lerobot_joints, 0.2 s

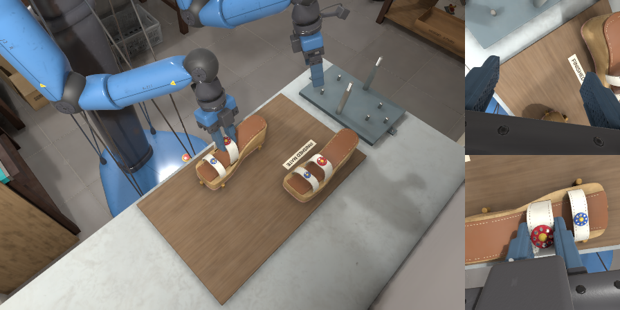R joints -37 3 108 -14 -97 44, 445 -9 116, 32 -5 -95, -18 -98 0, 27. L joints 8 9 114 0 -103 -149, 531 279 191, 34 5 -94, 60 -78 18, 94. Torso joints 747. Camera 725 -377 809, -30 43 -85, 81 58 1
{"right_j1.pos": -36.8, "right_j2.pos": 2.9, "right_j3.pos": 107.6, "right_j4.pos": -13.8, "right_j5.pos": -96.9, "right_j6.pos": 44.0, "right_grip.pos": 29, "left_j1.pos": 8.1, "left_j2.pos": 9.0, "left_j3.pos": 114.1, "left_j4.pos": 0.1, "left_j5.pos": -103.1, "left_j6.pos": -148.9, "left_grip.pos": 100, "t1.pos": 747.0}

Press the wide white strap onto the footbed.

{"right_j1.pos": -36.8, "right_j2.pos": 2.9, "right_j3.pos": 107.4, "right_j4.pos": -13.8, "right_j5.pos": -96.7, "right_j6.pos": 44.1, "right_grip.pos": 0, "left_j1.pos": 8.1, "left_j2.pos": 9.0, "left_j3.pos": 114.1, "left_j4.pos": 0.1, "left_j5.pos": -103.1, "left_j6.pos": -148.9, "left_grip.pos": 100, "t1.pos": 747.0}
